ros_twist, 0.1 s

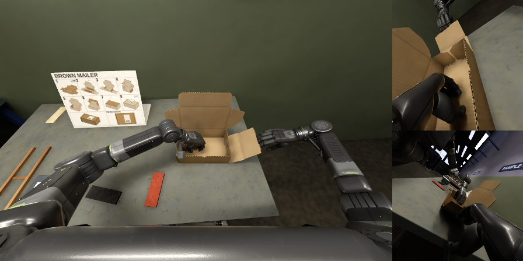R 388 -331 59, 0 50 -87, 0 87 50, 57, tips 15 11 124, 21 83 126, 4 83 126, -13 84 122, -28 85 109. L 397 1 17, 1 0 -100, -34 94 0, 27, tips 15 -24 124, 21 -65 124, 4 -67 125, -12 -69 122, -27 -72 110. Base. Head 0 52. Camera 76 -1 618, 60 0 -80, 0 -100 0

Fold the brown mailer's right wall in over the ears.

right_twist: {linear: {x: 0.000, y: 0.133, z: 0.104}, angular: {x: 0.00, y: 0.00, z: 0.00}}
right_gripper: {position: 0.057}
right_thumb: {thumb_x: 0.000, thumb_y: 0.000, thumb_z: 0.000}
right_index: {index_x: 0.000, index_y: 0.000, index_z: 0.000}
right_middle: {middle_x: 0.000, middle_y: 0.000, middle_z: 0.000}
right_ring: {ring_x: 0.000, ring_y: 0.000, ring_z: 0.000}
right_little: {little_x: 0.000, little_y: 0.000, little_z: 0.000}
left_twist: {linear: {x: 0.000, y: 0.000, z: 0.000}, angular: {x: 0.00, y: 0.00, z: 0.00}}
left_gripper: {position: 0.012}
left_thumb: {thumb_x: 0.000, thumb_y: 0.000, thumb_z: 0.000}
left_index: {index_x: 0.000, index_y: 0.000, index_z: 0.000}
left_middle: {middle_x: 0.000, middle_y: 0.000, middle_z: 0.000}
left_ring: {ring_x: 0.000, ring_y: 0.000, ring_z: 0.000}
left_little: {little_x: 0.000, little_y: 0.000, little_z: 0.000}
cmd_vel: {linear: {x: 0.000, y: 0.000}, angular: {z: 0.00}}
head: {pan: 0.00, tilt: 0.00}
